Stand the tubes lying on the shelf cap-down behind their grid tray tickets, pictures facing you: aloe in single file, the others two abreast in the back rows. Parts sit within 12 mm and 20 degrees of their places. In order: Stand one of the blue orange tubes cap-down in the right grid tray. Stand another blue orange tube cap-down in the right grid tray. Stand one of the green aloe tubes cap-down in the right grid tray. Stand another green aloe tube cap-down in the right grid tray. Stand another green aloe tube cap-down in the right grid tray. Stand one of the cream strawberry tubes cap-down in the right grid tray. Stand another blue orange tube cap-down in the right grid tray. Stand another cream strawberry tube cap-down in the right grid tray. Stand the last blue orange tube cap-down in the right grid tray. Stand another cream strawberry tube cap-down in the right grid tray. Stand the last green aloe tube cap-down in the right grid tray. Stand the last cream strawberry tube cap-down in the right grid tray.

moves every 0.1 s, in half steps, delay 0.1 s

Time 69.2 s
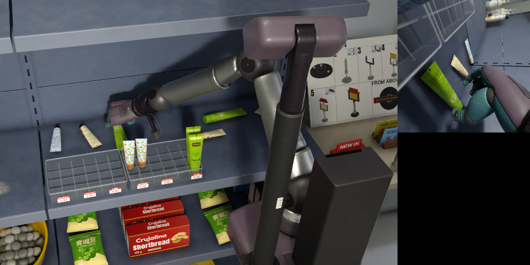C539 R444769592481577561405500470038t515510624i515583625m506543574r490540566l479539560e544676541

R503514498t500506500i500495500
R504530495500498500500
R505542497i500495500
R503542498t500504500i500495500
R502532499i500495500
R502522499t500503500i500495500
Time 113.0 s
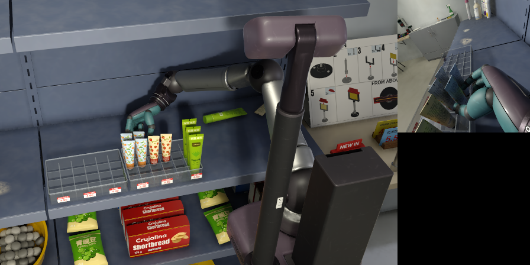C539 R463765565505559419400500494024t515520625i516573626m507544565r490542557l478541551e556701565

R502474532i500504500m499500506r500499503l500499503
R511466540501510494500m499500505r500501504l501499505
R531460545505530485500
R562456539509556473500m500500502r500501503l501500504
R594454533512578464500r500500502
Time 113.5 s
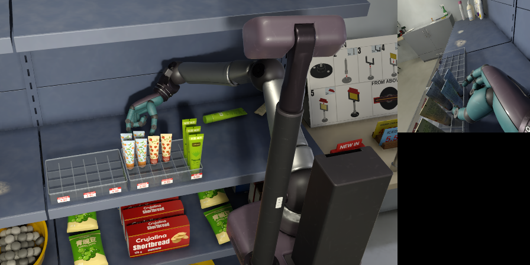C539 R466758573498560420401507508033t515514625i515579626m506544573r490542564l479539559e560695563

R622456524511592458500m500500501l500500501
R640460520510598453500r500499501
R647464515508598452500
R650468509505596452500r500499501
R650470504502594454500
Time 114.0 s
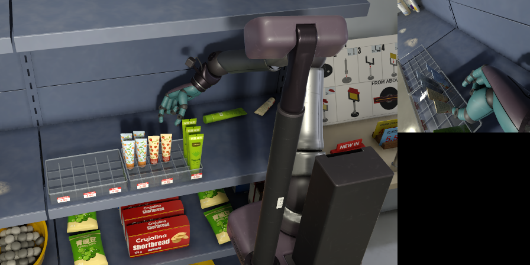C539 R492751578470570436434533567033t515514625i515579626m506544574r490541566l479539560e576663533

R649474500497592454500
R648478498494590457500
R644484496489588457500
R642490493488586458500
R638494490486584459500
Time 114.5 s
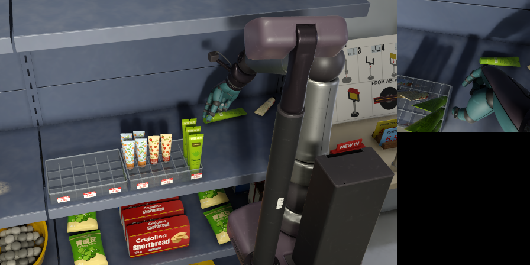C539 R519747578458579455492547588033t515514625i515579626m506544574r490540566l479539560e576653507

R633500489484584460500
R627504488481584462500
R623510488478586462500
R618514489476586463500
R613518487475586464500
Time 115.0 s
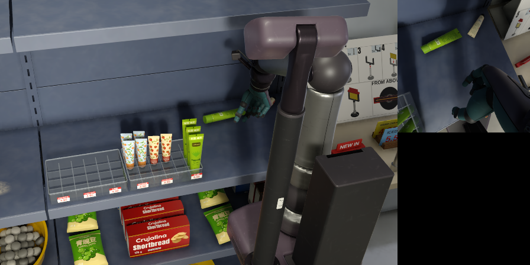C539 R545748577456585471554551567033t515514625i515579626m506544574r490540566l479539560e576651495

R604522488473586465500
R598524487470588467500
R591528487466590469500
R584530487463592471500
R578534488458592475500
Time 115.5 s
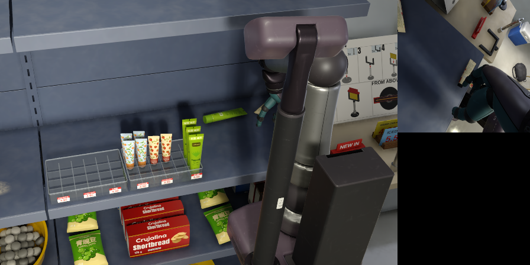C539 R567754574461590480591540502033t515514625i515579626m506544574r490540566l479539560e575653505

R569536489456592478500
R565538490454594484500
R557540490450596489500e516544615
R552544488449598494500
R542546488449596502500
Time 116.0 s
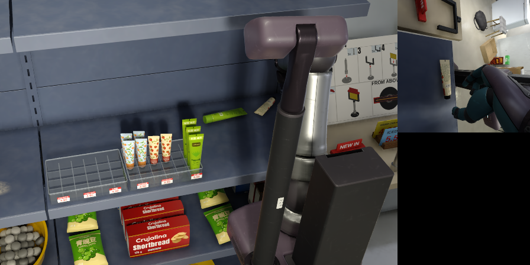C539 R580762572456587478572519434033t515514625i515579626m506544574r490540566l479539560e576660527

R535548487452590509500
R524542489459578514500
R516534492472558515500
R507522496484536512500
R503510498493518507500
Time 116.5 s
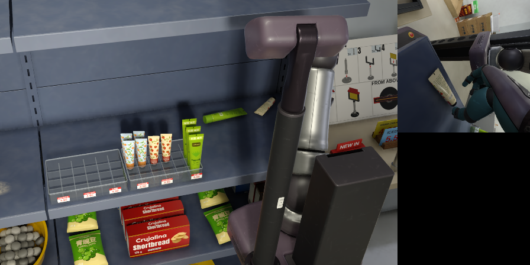C539 R584769571439578482529501404033t515514625i515579626m506544574r490540566l479539560e584670542

hold
hold
R501500497
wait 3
R499500498
hold
hold
R501514497t500505500i500495500
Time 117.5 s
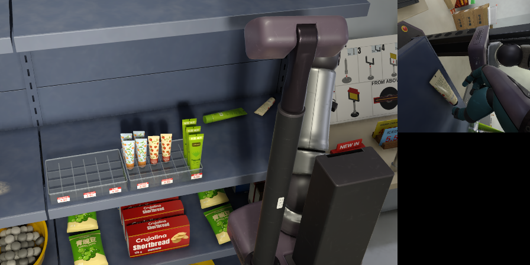C539 R584770571438577483526500403033t515514625i515579626m506544574r490540566l479539560e585671543

R504530495
R504542495t500505500i500494500
R505542497t500505500i500494500
R502534499t499505500i499494500
R502522499t499505500i499494500
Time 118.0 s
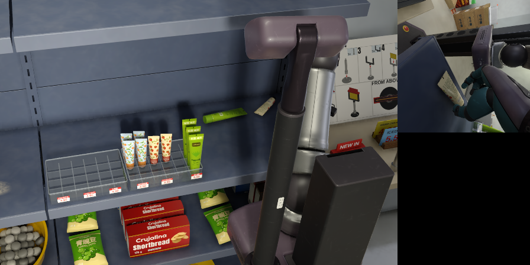C539 R585776570438576483526500403022t515521625i516572626m506544574r490540566l479539560e585674547

R499512498t500505500i500493500
Rt500506500i500493500
Rt500506500i500493500
Rt500503499i500496499
Rt501507498i501492497m500500499r500500499l500500499
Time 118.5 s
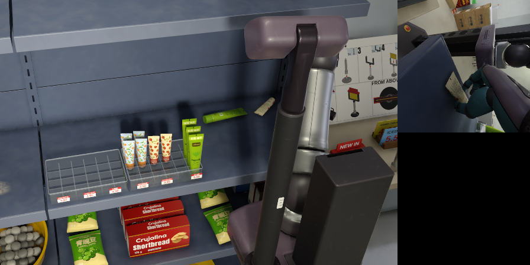C539 R585779570438577483526500403013t515526625i515565627m506544574r490540566l479539560e585674548

Rt501511497i502488496m500500497r500500497l500500497
R502498499t501513496i502488496l501500497
R502496499m500500497r500500497
R502488499t501512497m500500497r500500497l501501497
R501480497502498499500m500500497
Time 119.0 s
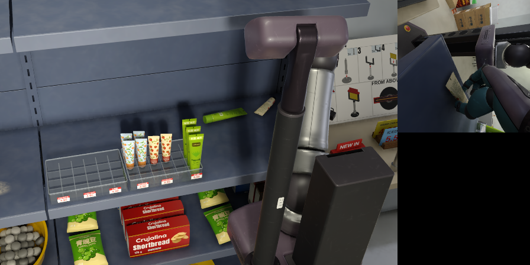C539 R585779571438577483526500403011t515528624i515562625m506544571r490540563l479539557e585674548

R497466499507490496500m500500497r500500497l500500498
R493456500515476493500m500500497r500500497l500500498
R485450502527452487500e468450438
R474450504538430485500m500500497r499501498l500501498
R462450507549414488500
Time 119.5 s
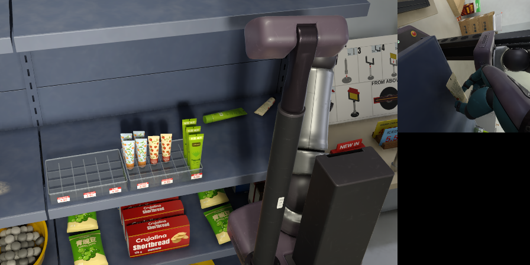C539 R584771571444581481541507409011t515528624i515562625m506544566r491540558l479540553e581667539

R453450508552404493500m500500497r500501499l500501499
R447452510552400500500
R444456509548398505500m500501498r500501499l500501499
R440458510542400511500
R437460509540400515500
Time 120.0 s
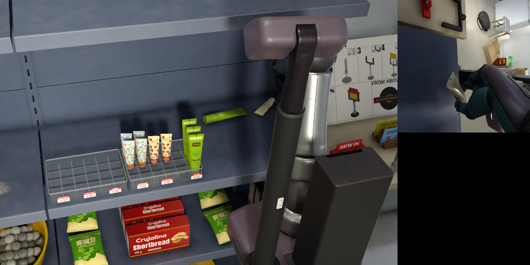C539 R576763573459589480585529455011t515528624i515562625m506545563r490541557l478541551e575657521

R433462510535400518500r499501499
R428466510532398520500
R423468509527398523500
R418470509522398524500
R415472509521398525500
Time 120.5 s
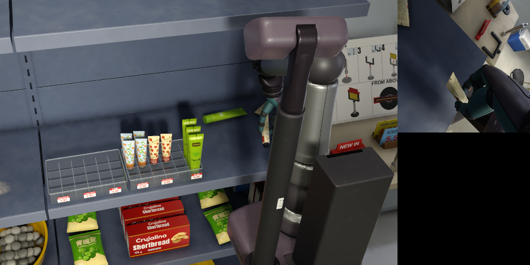C539 R562756575464590474586543529011t515528624i515562625m506545562r489542556l478542551e575652503

R410476507518398524500
R403478507516398525500
R398480508516398525500
R393484507515400528500
R389488504514400529500
